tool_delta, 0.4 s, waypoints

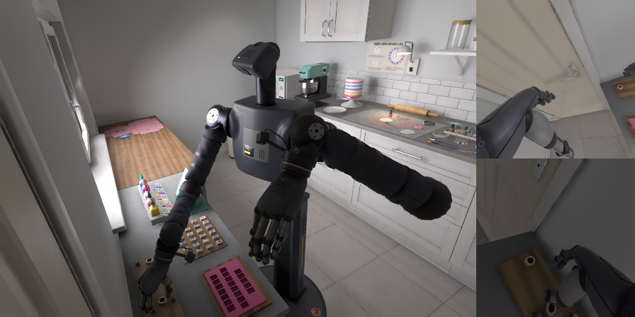R -304 764 565, 0 100 0, -60 0 -80, 47, tips 15 16 124, 24 78 125, 6 78 125, -10 40 66, -21 39 59. L 44 386 424, 0 100 0, 67 0 74, 96, tips 15 12 123, 21 -106 124, 4 -106 125, -13 -107 122, -28 -104 102. Base. Camera 860, -3 44 90, 100 7 0

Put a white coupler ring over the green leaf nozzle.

R552536523500500479501t500500500i500501500m500500500r500500500l501500500 L500500500 B500500500
